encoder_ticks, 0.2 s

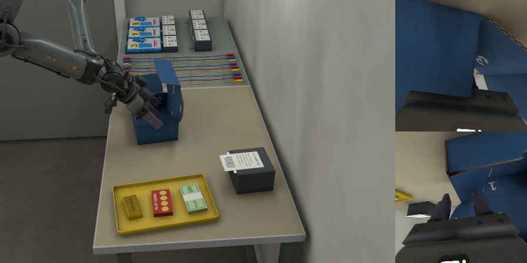R joints -32 7 -27 91 21 -20 4, 267 -124 87, 61 7 -79, -11 99 0, 52. L joints -8 7 -71 55 56 -17 44, 272 82 36, 76 7 -65, -10 99 -1, 7. Torso joints 701. Base. Camera 254 -1438 913, 9 83 -56, 99 -11 0
1680,2130,1737,3084,2284,1820,2091,52,1959,2123,1243,2674,2686,1852,2547,7,701,0,0,2048

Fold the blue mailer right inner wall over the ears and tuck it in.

1710,2120,1743,3023,2268,1844,2106,52,1962,2107,1243,2638,2689,1868,2559,5,699,0,0,2048
